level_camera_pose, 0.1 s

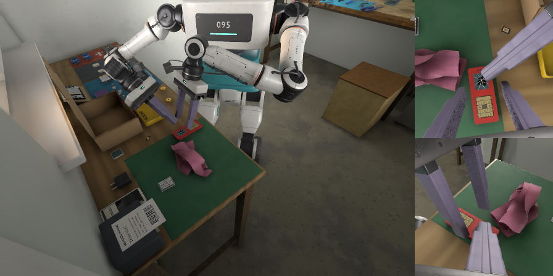R -160 517 557, 68 64 -35, -46 0 -89, 0. L -123 522 562, -28 94 -20, -60 -1 80, 61. Base. Camera 584, -5 74 67, 100 7 0
R460629389568564465454500411000 L469630391472594480440499580061 B500500500

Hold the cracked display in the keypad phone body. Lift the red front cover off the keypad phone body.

L469631390472594480440499580061
